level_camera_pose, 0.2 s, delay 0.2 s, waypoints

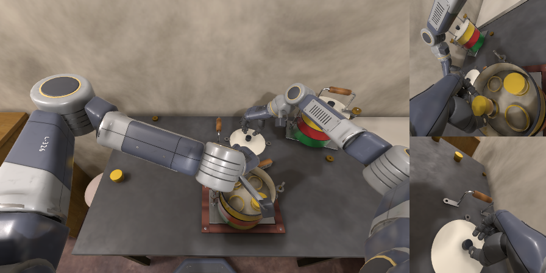R 184 567 499, -1 100 0, -90 -1 44, 20, tips 15 29 124, 21 64 126, 4 64 125, -12 65 122, -27 66 109. L 92 474 252, -13 98 13, -74 -1 -67, 23, tips 15 -20 124, 15 -72 125, 7 -45 63, -10 -43 56, -22 -42 51. Base. Head 0 50. Camera 1414, 0 77 64, 100 0 0
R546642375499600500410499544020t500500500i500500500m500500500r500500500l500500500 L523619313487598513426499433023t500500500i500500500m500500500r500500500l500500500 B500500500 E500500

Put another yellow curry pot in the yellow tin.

R546641375499600500410499543020i500501499m500500499 L523620313488598513426500433008t501486498i501514497l501501501 E496499
